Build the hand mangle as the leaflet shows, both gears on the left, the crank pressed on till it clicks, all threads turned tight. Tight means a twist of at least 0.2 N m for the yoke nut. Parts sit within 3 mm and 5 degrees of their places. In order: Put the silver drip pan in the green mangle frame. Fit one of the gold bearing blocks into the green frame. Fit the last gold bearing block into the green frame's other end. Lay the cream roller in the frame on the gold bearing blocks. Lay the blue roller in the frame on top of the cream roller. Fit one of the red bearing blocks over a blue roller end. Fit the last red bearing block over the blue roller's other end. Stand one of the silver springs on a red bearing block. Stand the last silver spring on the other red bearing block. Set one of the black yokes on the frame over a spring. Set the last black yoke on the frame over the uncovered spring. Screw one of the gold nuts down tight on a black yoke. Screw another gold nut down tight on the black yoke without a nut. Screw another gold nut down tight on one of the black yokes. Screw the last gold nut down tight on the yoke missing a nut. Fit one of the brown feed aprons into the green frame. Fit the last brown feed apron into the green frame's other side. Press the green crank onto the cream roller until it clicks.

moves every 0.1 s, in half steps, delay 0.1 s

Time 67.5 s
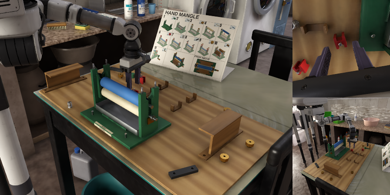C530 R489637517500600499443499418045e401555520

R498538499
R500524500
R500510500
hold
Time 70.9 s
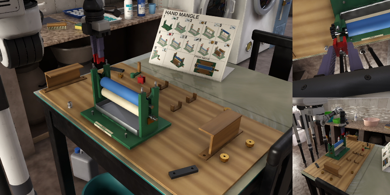C530 R458595496501600498569498427024e367536502

hold
R500500500
hold
R500500500
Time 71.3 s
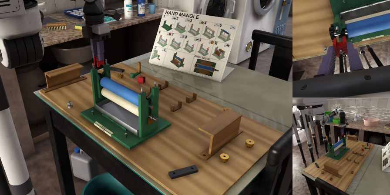C530 R458597496501600498569498427024e367537502

R502508501
R502516501
R501524498
R501530498
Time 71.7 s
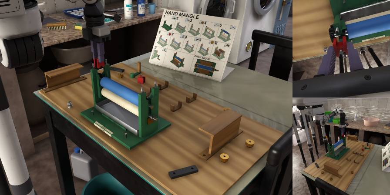C530 R458599496501600498569498427024e368538503

R500526500
R500516500498500499500
R500506500
hold
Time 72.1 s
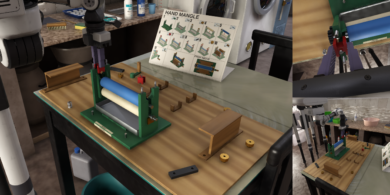C530 R458604496502600498569497427024e368540503

hold
R502504501
R503508502
R503510502502502501500
R502510501
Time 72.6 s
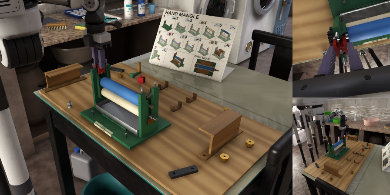C530 R459605496502600498568497427024e368541504

R500510500
R500510500
R500510500
R501510498
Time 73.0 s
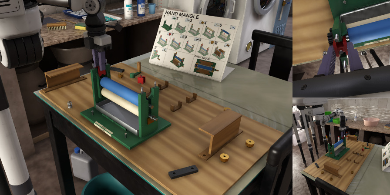C530 R459607496501600498568498427024e369541504

R501512498
R500512500
R500512500
R500512500
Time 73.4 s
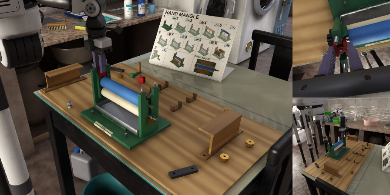C530 R459609496501600499568498427024e369542505

R500510500
R500510500
R500512500
R500512500
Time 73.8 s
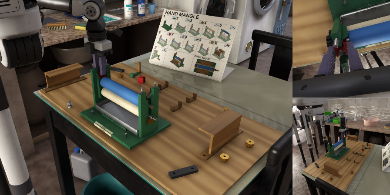C530 R459612496501600498568498427024e369543505

R501508498
hold
hold
R500500500
hold
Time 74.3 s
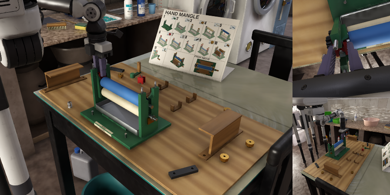C530 R459613496501600499568499427024e369544505

hold
hold
R500500500500500500510
R500500500500500500509
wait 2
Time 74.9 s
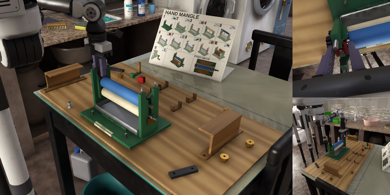C530 R459613496501600499568498427034e369544505

hold
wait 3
R500486500
R500468500
R500442500
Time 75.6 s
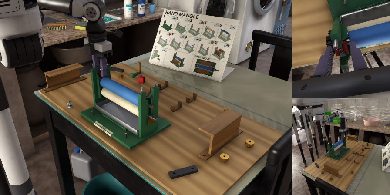C530 R459612496501600499568498427033e369543505

R503424502500498500511
R517432515500488500500
R533456532500474500500
R553486559499454502500
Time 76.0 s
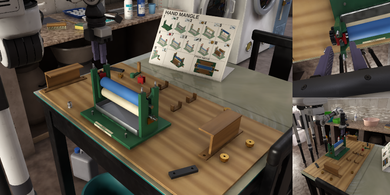C530 R460598497501600499570498429033e369537503

R566510579500436500500
R565532587500422500500
R558550587502416501500
R549562586503412500500e556516529
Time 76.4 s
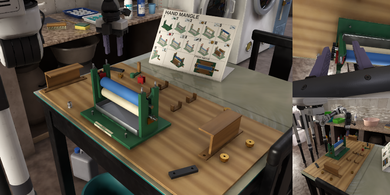C530 R473599512501600498594498465044e382533509

R546568583503408500500
R542572581501408498500
R542574578503410500500
R543574579503412500500
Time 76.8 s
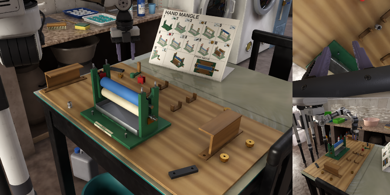C530 R483613529501600499596499529044e394537515

R545574578503418500500
R543566574503432500500
R538556563503446500500
R528540546501464498500
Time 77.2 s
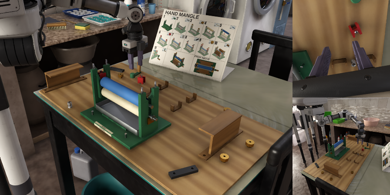C530 R492628545500600500564500577044e408545519

R519526529501478498500
R509512514
R504506505
hold
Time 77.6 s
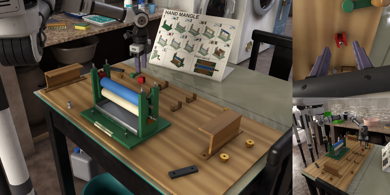C530 R496634552501600501548499588044e414549521

hold
R500510497
R501522496
R501538496
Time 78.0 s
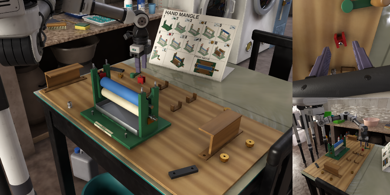C530 R496634552501600501548499588044e414550521

R501544496
R500538497
R498524499
R500510500
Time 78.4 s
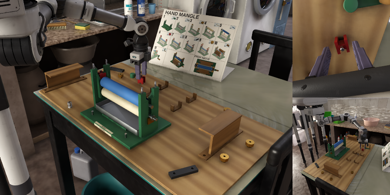C530 R496643551501600501548499588044e415554521

R500504500
hold
R500500500500500500460
R500500500500500500460
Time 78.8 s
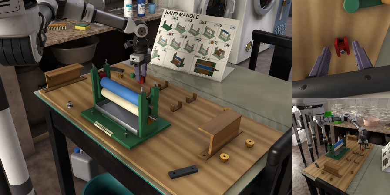C530 R496644551501600501548499588044e415555521

R500500500500500500460
R500500500500500500464
hold
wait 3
R500480497
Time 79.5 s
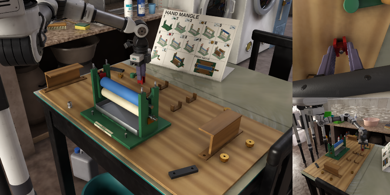C530 R496644551501600501548499588024e415555521

R500458490
R503436462
R505428432500502500500e479452492
R505426409499516502500e480452490
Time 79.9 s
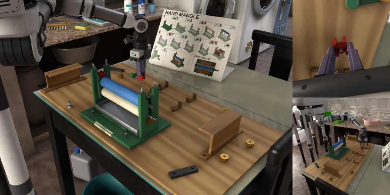C530 R496636548501600501548498588024e414550521

R504430401499534502500
R505434395497550500500
R505438392497560500500
R506440388497568500500
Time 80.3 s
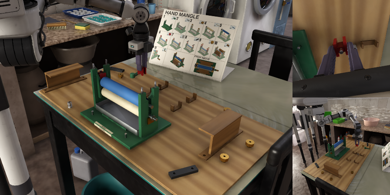C530 R498621528501600501566498575024e410539518

R506442388499572502500
R507446386499576502500
R505450385497580500500
R507452383497580500500e524518508
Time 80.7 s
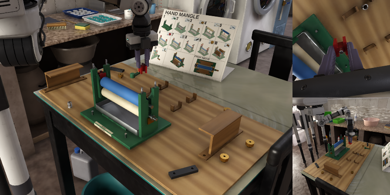C530 R499609504501600501594499533024e410532516

R508454384498580499500e536532512
R509458383498578499500e550516507
R511462381500574500500e563498499
R512466379500568500500
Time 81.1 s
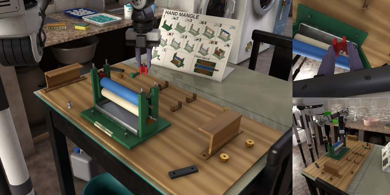C530 R500599480502600499597498475024e417535518

R512474382497564500500
R512484392497552500500
R509498410498538499500
R506514445498522499500
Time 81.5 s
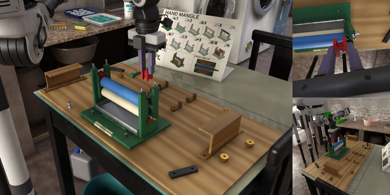C530 R503593455501600498576498435024e434533515

R502526477500510500500
R501520496
hold
R500500500
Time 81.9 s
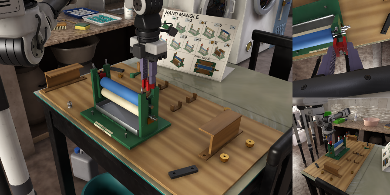C530 R504597448501600498568498427024e441534514

hold
hold
R499508502
R499516502498500499500
R499524502
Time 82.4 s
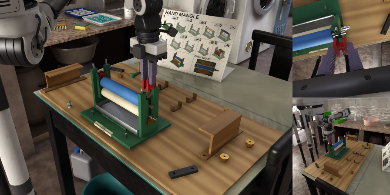C530 R504597448501600498569498427024e441534514

R500528503
R502526501
R500518500
hold
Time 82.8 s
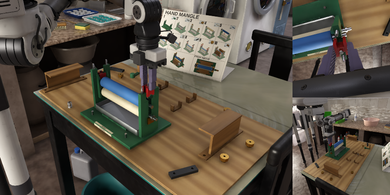C530 R504603448502600498569497427024e441537515

hold
hold
R502502501
R503506502500498500500
R503510502
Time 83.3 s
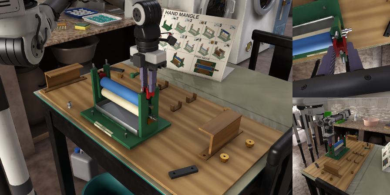C530 R504604448502600498569497427024e441537515

R502510501
R500510500
R500510500
R500512500
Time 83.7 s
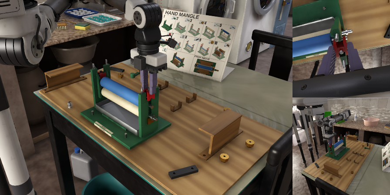C530 R504606448502600498569497428024e441538515

R500512500
R500512500
R500510500
R498510499
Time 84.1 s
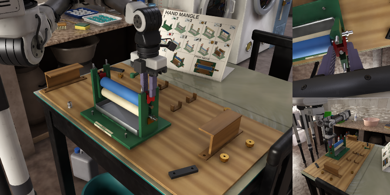C530 R504609448502600498569497428024e442539515

R498510499
R500510500
R500512500
R500512500
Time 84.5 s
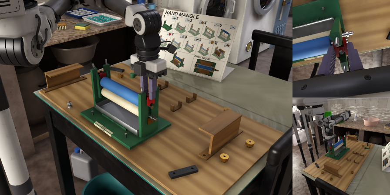C530 R504611448502600498569497428024e442540515

R500510500
R500508500
hold
hold
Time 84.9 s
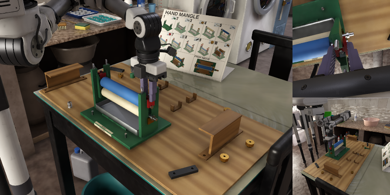C530 R504613448502600498569497428024e443541515

R500500500
hold
hold
hold
R500500500500500500510
R500500500500500500509
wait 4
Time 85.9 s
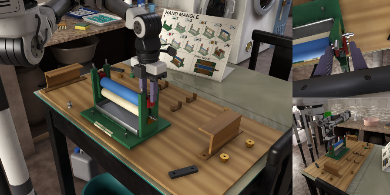C530 R504613448502600498569497428033e443541515

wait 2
R500482500
R500460500
R500432500
R501418506500498500503
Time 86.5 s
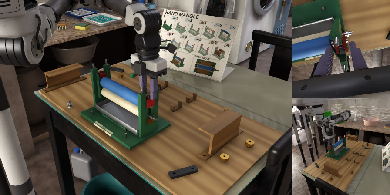C530 R504609448502600498569497428033e442539515

R507432535
R513462567
R516496596500496500500
R517520615500494500500
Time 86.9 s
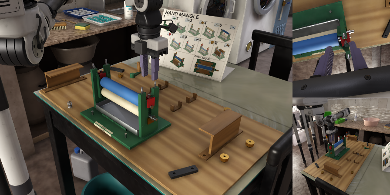C530 R505595455502600498570497429033e435534515

R515542618502494501500e454540518
R511560613502494501500
R511572607502492501500
R511576603503492500500
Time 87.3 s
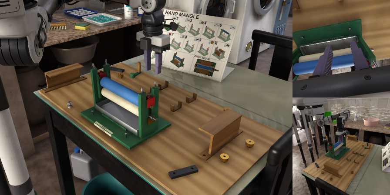C530 R508603479501600498573497432036e426542519

R511580600503492500500
R512582598501492498500
R514580599501494498500
R515578601503494500500
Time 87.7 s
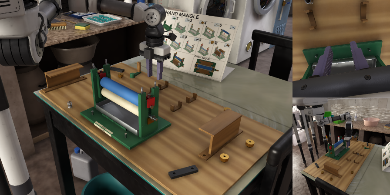C530 R510620500501600498577498436036e422551521

R517570595503494500500
R519558586503494500500
R514542565
R511526543
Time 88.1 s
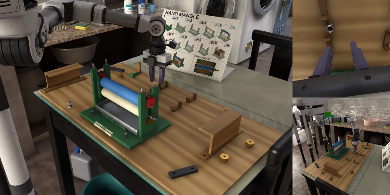C530 R513634520501600498580498440036e424559521

R506512522
hold
hold
hold
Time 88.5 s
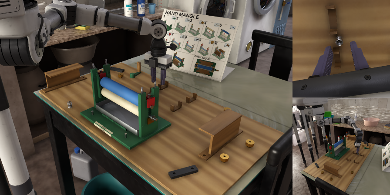C530 R515638526501600499580499440036e425562521

R498510499
R496522502
R496538502
R496544502
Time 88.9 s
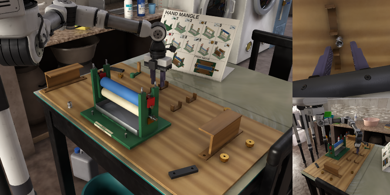C530 R514641526501600499580499440036e425563521

R497536500
R500524500
R500510500
hold
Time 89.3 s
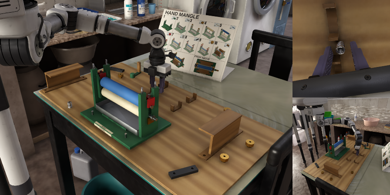C530 R514648526501600499580499440036e426566521

hold
R500500500500500500464
hold
hold
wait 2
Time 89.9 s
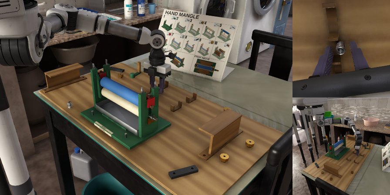C530 R514648526501600499580499440029e426567521

hold
hold
hold
R500480500
R498458499
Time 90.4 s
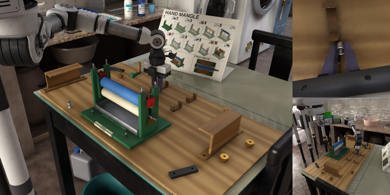C530 R514648526501600499580499440015e426567521

R486430495500502500500
R469412487500504500500e462456502
R451404479500506500500e446452500
R438406469497506500500
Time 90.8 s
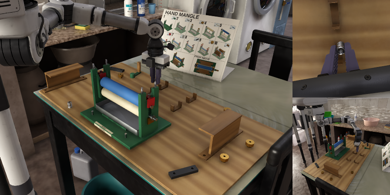C530 R511635525501600500579499439015e421559522

R431410462497508500500
R428416457497508500500
R427420454497508500500
R426422453498508503500
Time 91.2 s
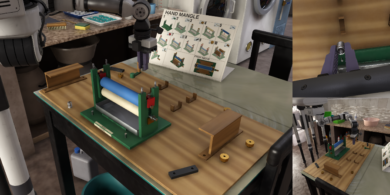C530 R497615518502600499575498434015e406549520

R422426450498508503500
R418430447497508500500
R412442445497508500500e413484466
R407456444497506500500e412492460
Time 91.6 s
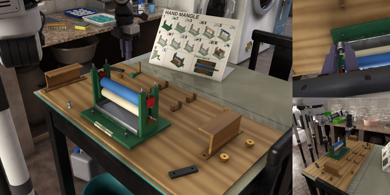C530 R481599508502600499571497430015e389540514

R409484448497504500500
R416510456499504502500
R441536472
R472548487
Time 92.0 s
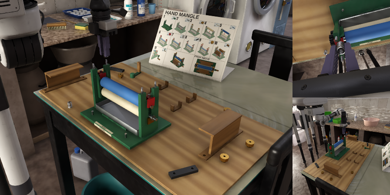C530 R462595497502600498569497427015e371540505

R491544496497500500500
R498530499
R500514500
hold
